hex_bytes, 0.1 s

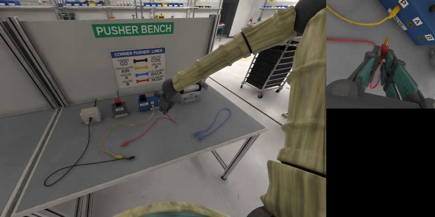R 7 506 615, -13 92 38, 70 -19 69, 12. Base. Camera 1427, 0 63 78, 100 0 0

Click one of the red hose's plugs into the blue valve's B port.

8218ED87683C702954FFF800800800
